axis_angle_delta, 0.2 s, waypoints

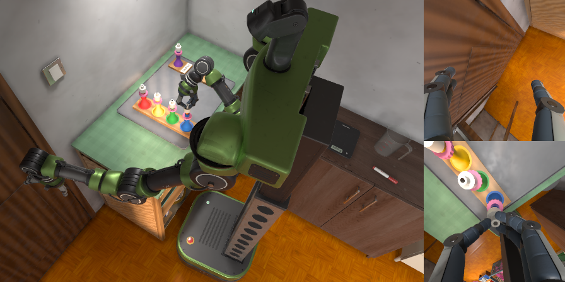R 373 -239 204, 0 0 -100, -65 -76 0, 5, tips 0 -13 145, 12 10 147, -12 9 146. L 707 354 145, 47 10 -88, -86 -18 -48, 126, tips 0 75 145, 12 -74 147, -12 -74 147. Base. Camera 4 596 1325, 14 -53 -84, -92 -39 9

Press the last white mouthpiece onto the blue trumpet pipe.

right position: -0.1 -0.2 -1.3; rotation: -0.53 -0.40 -0.75 0.4; gripper: 0.0; thumb: 0.0 0.4 -0.1; index: 0.0 -0.3 -0.1; middle: 0.0 -0.4 -0.1
left position: 0.0 0.0 0.0; rotation: -0.21 0.97 -0.09 0.3
base: 0.0 0.0 0.0
